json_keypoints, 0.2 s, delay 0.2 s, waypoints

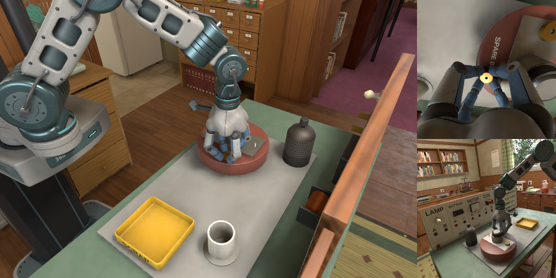R 543 224 79, 1 0 -100, 68 73 1, 22, tips 0 -20 157, 20 0 157, 0 21 158, -21 0 157. Camera 767 -296 584, -37 69 -63, 89 46 -3
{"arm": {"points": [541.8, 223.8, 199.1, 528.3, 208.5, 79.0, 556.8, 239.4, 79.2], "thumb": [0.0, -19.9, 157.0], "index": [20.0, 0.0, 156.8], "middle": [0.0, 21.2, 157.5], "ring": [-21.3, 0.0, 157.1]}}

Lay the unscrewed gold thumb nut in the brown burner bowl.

{"arm": {"points": [541.9, 224.0, 204.7, 524.2, 204.1, 84.6, 561.0, 244.1, 84.8], "thumb": [0.0, -27.7, 157.3], "index": [27.6, 0.0, 157.4], "middle": [0.0, 28.5, 157.7], "ring": [-28.8, 0.0, 157.5]}}
